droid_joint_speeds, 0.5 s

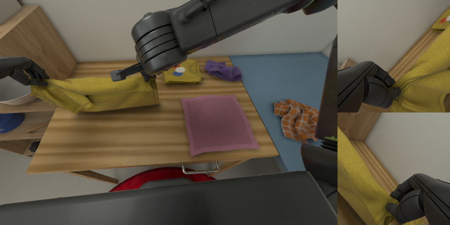R joints 128 20 -107 126 71 -68 99, 426 29 988, 12 3 -99, 96 24 12, 0, tips 16 38 102, 18 50 106, 6 47 105, -10 40 102, -24 42 92. L joints 125 94 -106 131 80 -67 30, 432 333 988, 12 -2 -99, -98 18 -12, 0, tips 18 -43 100, 16 -54 106, 3 -42 103, -10 -42 102, -24 -43 92. Torso joints 605. Base. Head -6 57. Camera 122 -5 1266, 54 -5 -84, -10 -100 0

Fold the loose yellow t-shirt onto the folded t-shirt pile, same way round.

[0.30, 0.16, 0.02, 0.04, 0.24, 0.06, -0.15, 1.00, 0.000, 0.000, 0.000, 0.000, 0.000, 0.000, 0.000, 0.000, 0.000, 0.000, 0.000, 0.000, 0.002, -0.002, 0.000, 0.15, -0.10, 0.17, -0.01, 0.21, -0.15, 0.00, 1.00, 0.000, 0.000, 0.000, 0.000, 0.000, 0.000, 0.000, 0.000, 0.000, 0.000, 0.000, 0.000, 0.000, 0.000, 0.000, -0.001, 0.000, 0.000, 0.000, 0.00, 0.00]
